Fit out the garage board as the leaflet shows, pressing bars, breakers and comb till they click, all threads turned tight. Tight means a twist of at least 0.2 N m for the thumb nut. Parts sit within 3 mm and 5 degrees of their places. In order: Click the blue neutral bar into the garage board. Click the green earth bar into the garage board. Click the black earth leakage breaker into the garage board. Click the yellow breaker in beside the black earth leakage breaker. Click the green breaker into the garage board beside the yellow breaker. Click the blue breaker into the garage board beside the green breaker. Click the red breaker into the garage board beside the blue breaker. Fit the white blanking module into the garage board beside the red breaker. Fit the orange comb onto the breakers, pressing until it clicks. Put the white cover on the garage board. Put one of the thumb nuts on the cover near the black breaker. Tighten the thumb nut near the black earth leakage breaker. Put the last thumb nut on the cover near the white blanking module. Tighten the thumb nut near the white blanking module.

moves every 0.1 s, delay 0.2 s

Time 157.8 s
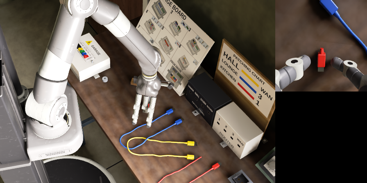C552 R512873526500600496474496404038t500467675i530616663m500529678r470618663e453726522

R500496500t500497501
R500491500t500500501i500504496r500503497
R500484500t500505500r500503497
R500480500t500507500r500503497
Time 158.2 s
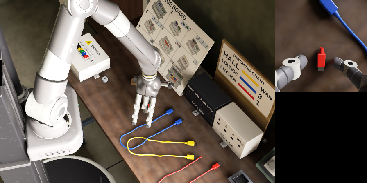C552 R512873526500600496474496404044t500461676i530621660m500529678r470620661e453725521

R500486500r500503497
Rr500503497
R501500500r500506495
hold
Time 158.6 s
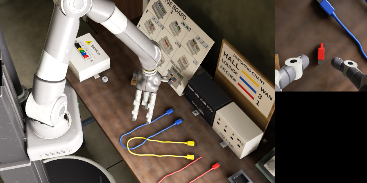C552 R512866527500600496474496404040t500465676i530621660m500529678r470619662e449722518

R500499500t500496500m500505501r500504497
R500493500500499500500t500493500m500507501r500503497
R499484501500497500500
R495472506500491500500m500504500r500502498
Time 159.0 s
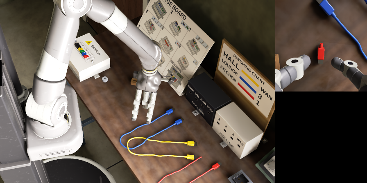C552 R512866527500600496474496404038t500468676i530621660m500529678r470623659e449722518

R490463512500484500500
R485467518500474500500
R481477522500467501500
R478489524500464501500
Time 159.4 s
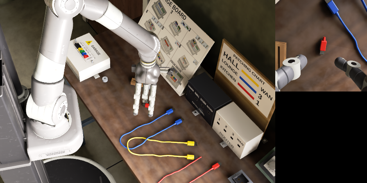C552 R510854529501600496488496401051t500461676i530621660m500536678r470624657e442716511

R477497525501463501500
R475500524501464501500
R475500523500464501500
R473500522500464501500
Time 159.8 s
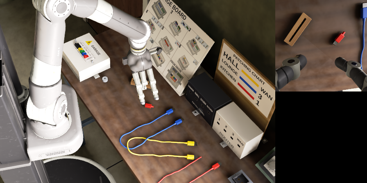C552 R501848540502600497541497409052t500461676i530621660m500536678r470624657e437713504

R472500522501464501500
R472500520501464501500
R471500518500464501500
R470500518500464501500
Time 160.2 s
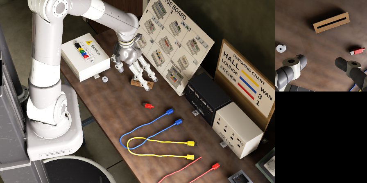C552 R489848550502600499584497445052t500461676i530621660m500536678r470624657e434712502

R470501517501464502500
R470509515500464502500
R471520513500466501500
R476532511500472501500
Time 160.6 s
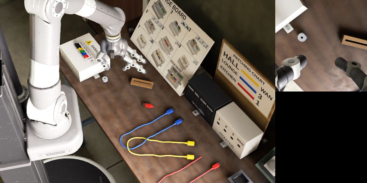C552 R476848558501600500600499499052t500461676i530621660m500536678r470624657e432711501

R483538507500480501500e505512529
R491532503501490501500e504511525
R497520500501497500500e504507515
R500509499
